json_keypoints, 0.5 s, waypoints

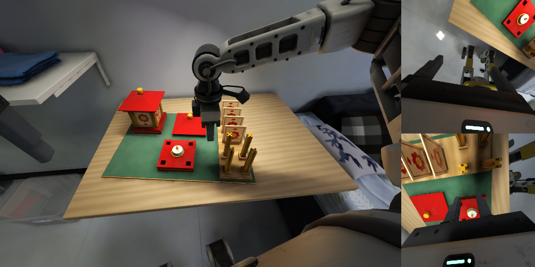R 409 -160 912, -2 -6 -100, -95 30 0, 36. L 287 186 1089, 0 0 -100, 0 -100 0, 110. Base. Head -19 46. Camera 116 -27 1236, 66 -23 -72, -33 -94 0
{"right": {"points": [410.9, -152.7, 1031.8, 435.3, -168.7, 912.1, 382.1, -152.2, 912.0]}, "left": {"points": [287.2, 186.2, 1209.1, 287.2, 120.9, 1089.3, 287.0, 250.9, 1089.0]}, "base": [0.0, 0.0, 0.000], "head": [-0.338, 0.799]}

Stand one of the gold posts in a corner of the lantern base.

{"right": {"points": [385.4, -217.8, 1050.2, 410.2, -227.7, 930.3, 361.2, -208.0, 930.1]}, "left": {"points": [287.0, 186.0, 1209.2, 287.1, 120.8, 1089.3, 286.9, 250.8, 1089.1]}, "base": [-0.1, 0.0, 0.000]}
